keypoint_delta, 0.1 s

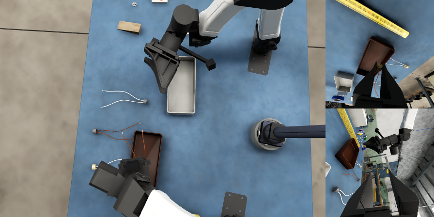R 5 751 197, -45 -7 -89, 6 -100 5, 45. L -67 817 -73, -5 98 21, -99 -2 -13, 16. Camera 915, 0 98 18, 100 0 0

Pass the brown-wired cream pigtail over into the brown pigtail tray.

R500500500500500500500500500 L494503503512503490503503483
